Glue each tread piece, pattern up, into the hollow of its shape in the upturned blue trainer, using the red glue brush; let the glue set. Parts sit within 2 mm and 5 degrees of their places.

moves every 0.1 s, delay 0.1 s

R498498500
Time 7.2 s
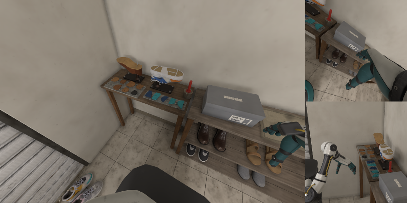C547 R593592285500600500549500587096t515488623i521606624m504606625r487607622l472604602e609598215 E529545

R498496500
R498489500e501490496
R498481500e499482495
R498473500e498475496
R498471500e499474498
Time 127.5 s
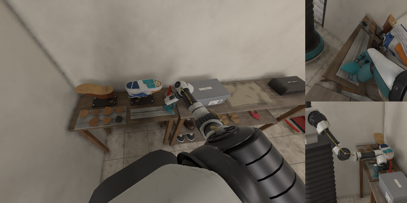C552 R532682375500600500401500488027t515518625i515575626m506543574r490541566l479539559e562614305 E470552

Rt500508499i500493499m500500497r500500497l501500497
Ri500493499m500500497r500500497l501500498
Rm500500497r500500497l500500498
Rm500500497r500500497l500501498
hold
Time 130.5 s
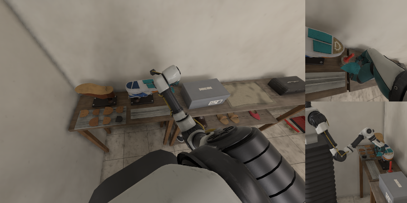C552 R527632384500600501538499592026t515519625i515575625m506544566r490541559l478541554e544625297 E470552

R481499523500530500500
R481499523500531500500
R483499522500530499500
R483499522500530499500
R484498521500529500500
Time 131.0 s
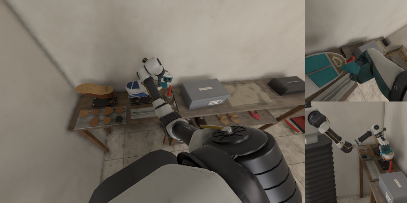C552 R518632396500600500580500560026t515519625i515575625m506544566r490541559l478541554e520615309 E470552

R485498519500527500500
R488501516501523500500
R490506512501518500500
R494509507500511500500
R497510502500505500500
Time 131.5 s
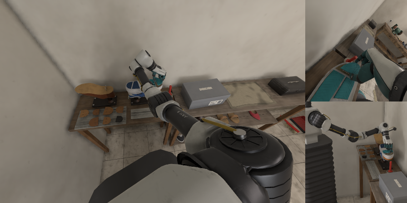C552 R512634405501600500598499521026t515519625i515575625m506544566r490541559l478541554e508595322 E470552

R499508499
R500504497
hold
hold
hold
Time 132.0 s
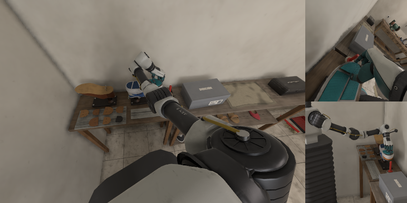C552 R511638406501600500599499516026t515519625i515575625m506544566r490541559l478541554e507592324 E470552

hold
R500498499500499500500
R500499500500498500500
hold
hold
hold
R500499498
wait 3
R501499498
hold
hold
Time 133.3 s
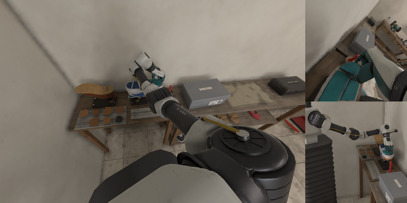C552 R511638407500600500598500518026t515518625i515575625m506544566r490541559l478541554e507592324 E470552

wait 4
R500499498500499500500
hold
Rt498507499m500501500r500501499l500500499
hold
hold
hold
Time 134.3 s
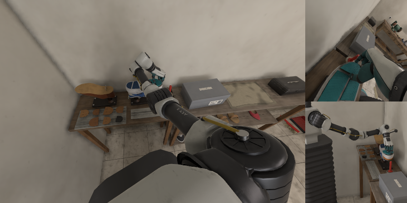C552 R511638407500600500598500519026t515518625i515574625m506544566r490542558l478541553e507593324 E470552

Rt499504500i500497500
Rt501500500i500499500
Rt500498500i500502500
Rt500497500i500503500
hold
Ri500501500
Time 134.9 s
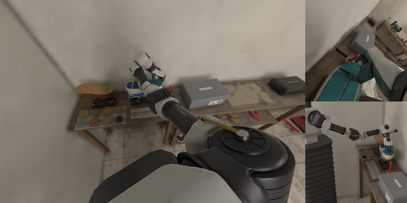C552 R511638407500600500598500519029t516517625i515577625m506545566r490542558l478541553e507593324 E470552

Rt499497500
hold
Rt499496500
R499499498
Rt499496500
Rt499496500
R499497498500500501500t499496500
R499496500500500502500t499496500
R496495508500500503500t499498500m500500501r500500501l500500501
R492495514500500503500t500502500m500499504r500499504
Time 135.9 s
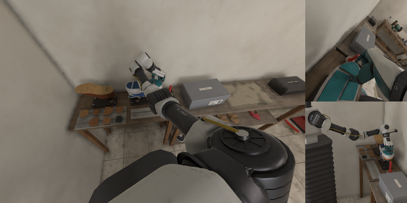C552 R511638407499600499598501519033t515513624i515578625m506545566r490542558l478541553e507593324 E470552

R493497511500500504500t500503500m500500506r500499505l500500502
R497501504500500504500m500500506r500499505l501498503
R501502499499499504500t500502500m500500504r500499503l501498503
R501499498499499503500m500499503r500500502l501499503
R501498498500500502500r500500502
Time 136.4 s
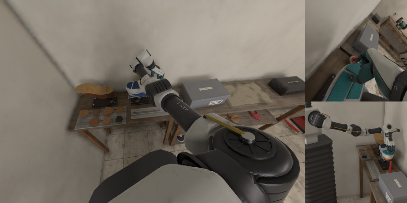C552 R509638411492600498598508519031t515515624i515578625m506544573r490540564l478539556e506584328 E470552

Rm500500501l500500502
hold
Rl500500502
hold
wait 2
R500497497
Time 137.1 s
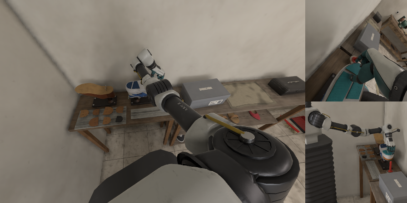C552 R509638411491600498598510519030t515516625i515578625m506543574r490540566l478539560e507585328 E470552

hold
R500498497
hold
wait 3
R498497497
hold
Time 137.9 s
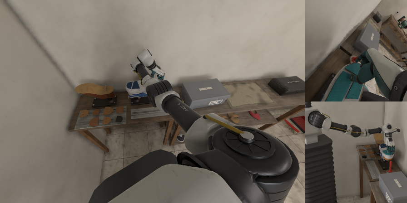C552 R509638411491600498598510519030t515516624i515578625m506543574r490540566l478539560e507586327 E470552

R497498496
hold
R497498497
R498498497
R498498497
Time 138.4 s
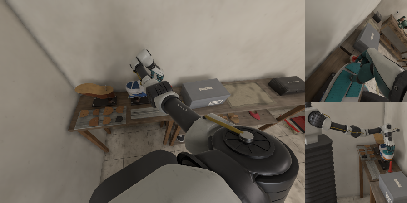C552 R508638410491600498598510519030t515516624i515578625m506543574r490540566l478539560e507586327 E470552

R499498497
R499498497
hold
hold
hold
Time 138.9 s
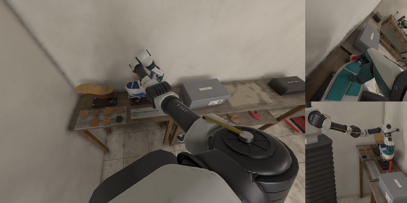C552 R507638410491600498598510519030t515516624i515578625m506543574r490540566l478539560e506587327 E470552

R499491498500500498500
R497484497501498496500i501499500
R489482496501492496500
R480487493501485496500
R471492490502478496500
R464496488502473496500
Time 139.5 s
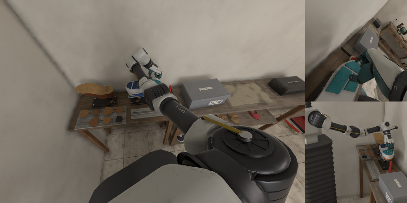C552 R504633409496600498596504529030t515516624i516577625m506544574r490540566l478539560e504589324 E470552

R462498487502471496500
R461498488503471496500
R462498488504471497500
R463498488504471497500
R463498488504471497500
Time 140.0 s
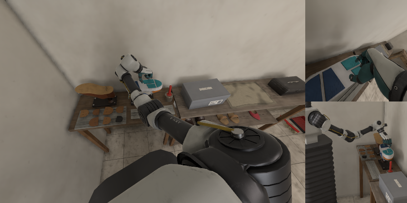C552 R485632404503600503570496571030t515516625i516577625m506544574r490540566l478539560e498601312 E470552

R462498487504471498500
R462498488502471499500
R463499488501471500500
R469501490501475501500
R476506492500481501500
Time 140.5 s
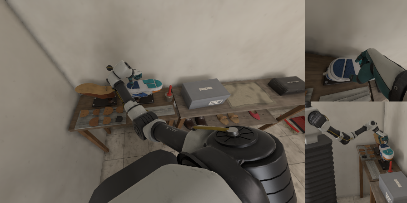C552 R467632399503600509526491596030t515516624i516577625m506544574r490540566l478539560e493607301 E470552

R487509496500489500500
R494511498
R499508498
hold
hold
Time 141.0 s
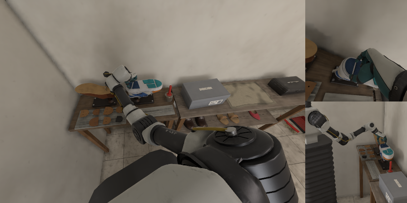C552 R460637397501600509508491599030t515516625i516577625m506544574r490540566l478539560e493609299 E470552

hold
hold
hold
R499498500
hold
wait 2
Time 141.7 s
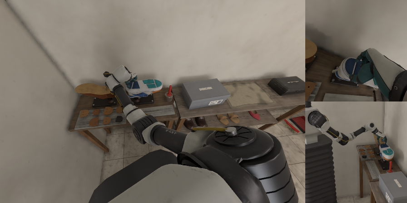C552 R460637397501600509508491599030t515516625i516577625m506544574r490540566l478539560e493609299 E470552

R500499499
R500501499
R500503499
R499503498
R499502498
R499500499
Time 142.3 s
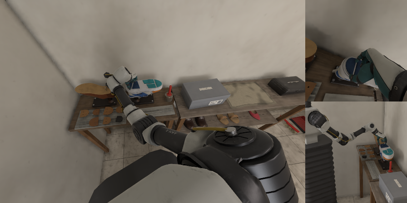C552 R460638397501600509508491599030t515516625i516577625m506544574r490540566l478539560e493609299 E470552

R500499501
R500498502
R500498502
R500498501
R501498501
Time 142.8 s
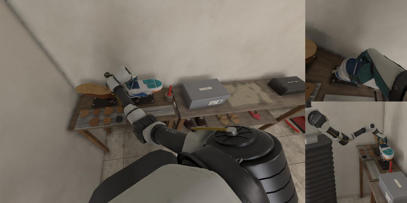C552 R460639398501600509508491599031t515515625i516577625m506544574r490540566l478539560e493609299 E470552

Ri499500500
R500498501t500502500
hold
Rt500503500
R500499499t500504500
Rt500505499
hold
R500495499t499492500i500513500
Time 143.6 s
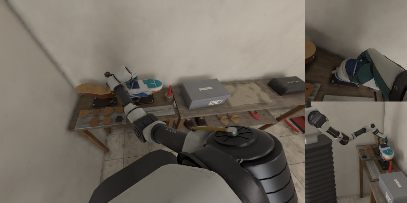C552 R460639399501600509508491599032t515513624i515577625m506544574r490540566l478539560e493608301 E470552

R500488498499500500500t499485500i500517500
R506482494498500501500t500484500
R517480489497501501500t500492500
R530482485498502500500
R541484482498504500500t500501500
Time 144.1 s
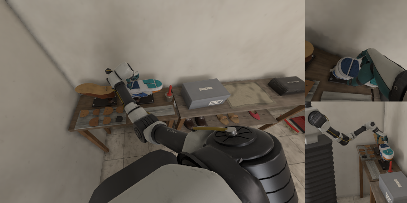C552 R465632397500600507509493599056t515498625i515594626m506544574r490540566l478539560e494609300 E470552

R547486480497504500500
R550486479497504500500
R550486480497504500500
R549486480497505500500
R548486480497505500500
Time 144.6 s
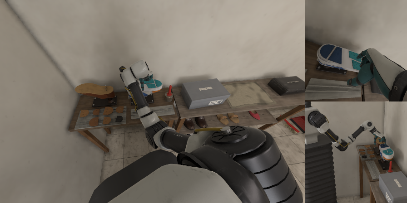C552 R489626387500600503516497599055t515499624i515594626m506544574r490540566l478539560e506618297 E470552

R548486480497504499500
R540488483498503499500
R529491488499503500500
R516494493499502500500
R506496496
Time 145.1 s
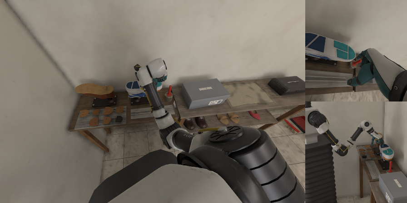C552 R508621380500600500522500597055t515499624i515594626m506544574r490540566l478539560e521623298 E470552

hold
hold
hold
R500499499
hold
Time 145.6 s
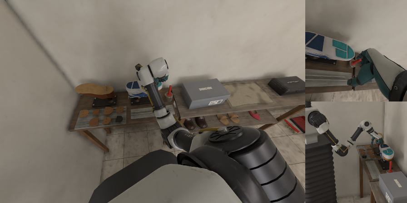C552 R509621379500600499522501597055t515499624i515594626m506544574r490540566l478539560e523623298 E470552

hold
hold
hold
hold
hold
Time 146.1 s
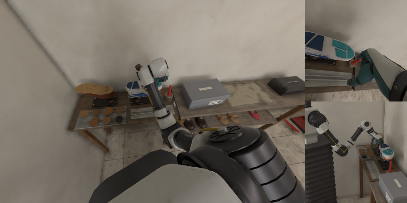C552 R509621379500600499523501597055t515499624i515594626m506544574r490540566l478539560e523623298 E470552

hold
hold
hold
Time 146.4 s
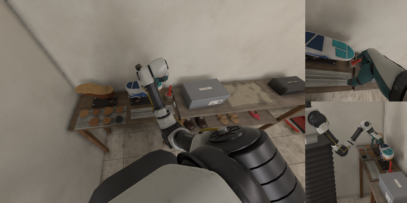C552 R509621379500600499523501597055t515499624i515594626m506544574r490540566l478539560e523623298 E470552

hold
hold
hold
hold
hold
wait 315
done
